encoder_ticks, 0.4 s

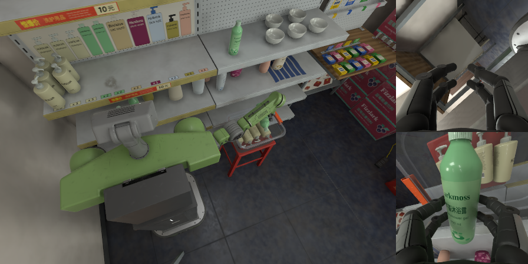R joints 78 35 36 42 58 -129 -103, 257 -778 779, 22 -12 -97, 26 96 -5, 53, tips 19 -34 146, 18 36 146, -18 35 146, -18 -34 146. L joints 1 -24 24 31 115 142 -105, -67 234 452, -97 14 -19, 4 -71 -71, 20, tips 18 18 146, 18 -18 147, -18 -18 147, -18 18 147. Torso joints 515. Base. Camera -269 -109 1863, 45 -16 -88, -34 -94 0
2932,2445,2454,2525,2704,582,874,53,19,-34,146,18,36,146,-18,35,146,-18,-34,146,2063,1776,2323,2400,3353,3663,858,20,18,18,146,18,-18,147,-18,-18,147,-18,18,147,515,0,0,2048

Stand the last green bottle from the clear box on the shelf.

2928,2377,2609,2449,2822,543,1249,38,19,-11,139,18,0,134,-18,0,134,-18,-1,135,2064,1777,2322,2400,3353,3661,858,19,18,18,146,18,-17,146,-18,-18,147,-18,18,146,515,0,0,2048
